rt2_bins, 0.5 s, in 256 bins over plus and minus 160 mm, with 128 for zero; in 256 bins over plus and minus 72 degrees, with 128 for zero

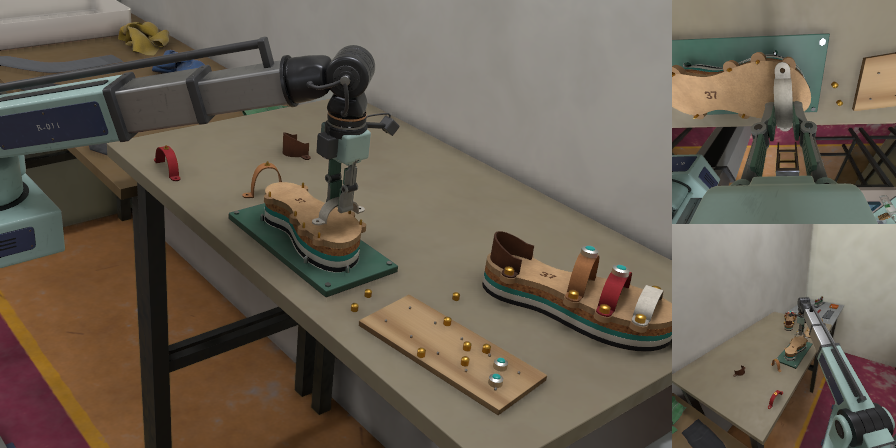R 493 -515 131, 0 1 -100, 0 -100 -1, 20. Base. Camera -339 -1517 795, 56 68 -48, 79 -61 7

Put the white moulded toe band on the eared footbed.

0 128 126 123 128 128 128 220 128 128 128
